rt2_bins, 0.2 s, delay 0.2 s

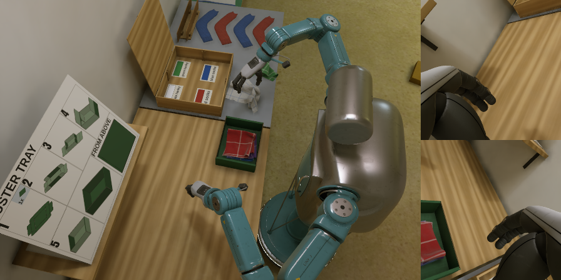R 427 -254 273, 0 0 -100, 79 62 0, 72, tips 15 3 124, 21 91 125, 4 91 125. L 485 243 222, 0 0 -100, -90 43 0, 63, tips 15 -8 124, 21 -85 125, 4 -86 126. Base. Camera 360 612 1256, 13 -50 -85, -97 -25 0

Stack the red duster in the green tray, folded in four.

0 133 125 130 128 128 109 62 128 128 128 128 128 128 128 128 128 128 128 128 128 128 128 89 128 128 128 128 128 128 128 128 128 128 128 128
